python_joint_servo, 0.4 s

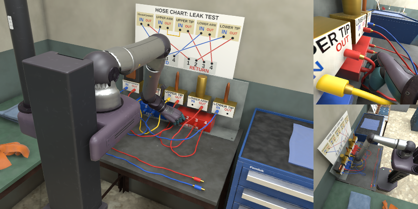R joints 4 91 20 68 74 -60 7, 654 -53 28, 50 -9 -86, -7 -100 7, 2, tips 14 35 106, 18 59 108, 7 44 65, -10 41 58, -22 41 52. Torso joints 907. Base. Camera -554 -469 802, 80 36 -47, 44 -90 5
arm.servo_j([0.071, 1.585, 0.356, 1.179, 1.297, -1.040, 0.124])
arm.gripper.move(0.002)
arm.move_thumb(0.014, 0.035, 0.106)
arm.move_index(0.018, 0.059, 0.108)
arm.move_middle(0.007, 0.044, 0.065)
arm.move_ring(-0.010, 0.041, 0.058)
arm.move_little(-0.022, 0.041, 0.052)
torso.move(0.907)
base.move(0.000, 0.000, 0.000)

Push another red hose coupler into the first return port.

arm.servo_j([0.080, 1.538, 0.346, 1.255, 1.265, -1.030, 0.152])
arm.gripper.move(0.018)
arm.move_thumb(0.018, 0.023, 0.107)
arm.move_index(0.017, 0.068, 0.108)
arm.move_middle(0.006, 0.043, 0.074)
arm.move_ring(-0.010, 0.040, 0.064)
arm.move_little(-0.021, 0.039, 0.059)
